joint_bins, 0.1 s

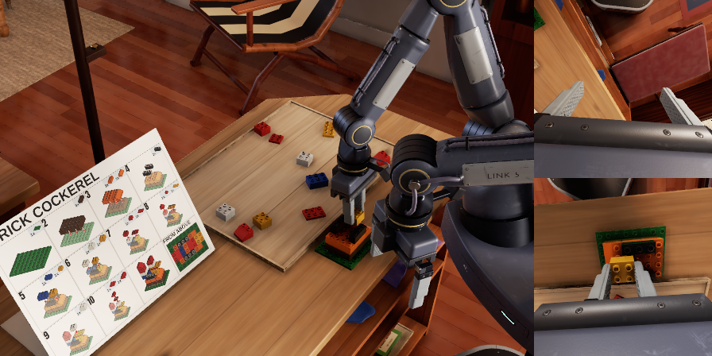R joints 5 18 -14 125 -18 37 56, 326 -287 81, -6 9 -99, 86 51 0, 31. L joints -35 29 -6 87 -15 75 35, 444 41 268, 0 0 -100, 0 100 0, 110. Torso joints 512. Base. Camera 929 653 1084, -30 -71 -64, -92 38 1

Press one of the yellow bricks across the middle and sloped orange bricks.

116 129 121 134 111 118 148 0 128 128 128 128 128 128 128 255 128 128 128 128
